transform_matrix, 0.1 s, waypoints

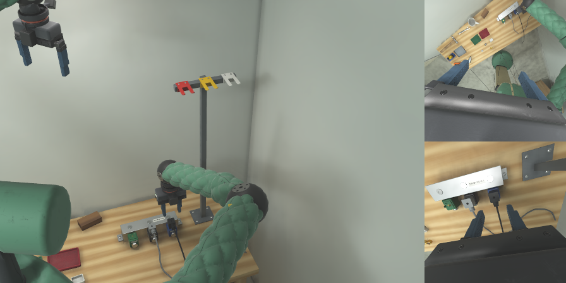R 851 136 890, 0 0 -100, 71 -71 0, 49. L 560 312 1651, 0 0 -100, 0 -100 0, 110. Camera -249 -514 2298, 70 31 -64, 41 -91 1
right matrix: 0.707 0.707 -0.002 0.851 0.707 -0.707 -0.002 0.136 -0.003 0.000 -1.000 0.890; gripper: 0.049
left matrix: 1.000 0.000 -0.001 0.560 0.000 -1.000 0.000 0.312 -0.001 0.000 -1.000 1.651; gripper: 0.110

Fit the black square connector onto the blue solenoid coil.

right matrix: 0.712 0.702 -0.014 0.845 0.702 -0.712 -0.009 0.130 -0.017 -0.003 -1.000 0.909
left matrix: 1.000 0.000 0.000 0.561 0.000 -1.000 0.000 0.314 0.000 0.000 -1.000 1.650
